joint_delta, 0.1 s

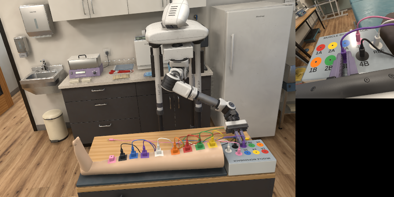R joints 20 103 -115 109 -157 71 113, 849 241 954, 91 7 -41, 8 -100 0, 11. Torso joints 665. Base. Camera 1872 -174 1712, -91 -4 -42, 0 100 -9

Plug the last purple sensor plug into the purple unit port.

R500499499499501499500514
